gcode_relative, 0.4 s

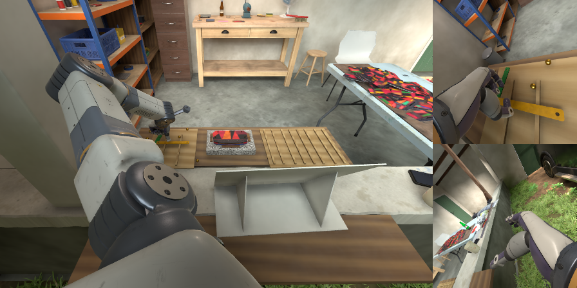R 495 -314 282, 69 66 -30, 69 -72 -1, 96, tips 15 -12 123, 21 106 124, 4 106 125, -13 107 122, -28 104 102. L 202 817 33, -1 1 -100, 13 -99 -1, 17, tips 17 -25 106, 17 -69 108, 6 -43 74, -10 -40 66, -21 -39 59. Base. Head 62 41. Camera 89 74 618, 35 67 -66, 89 -46 0

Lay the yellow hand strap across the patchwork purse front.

T2 G91 G1 X14.1 Y-22.8 Z3.2 A0.0 B0.1 C-24.1 S16.7
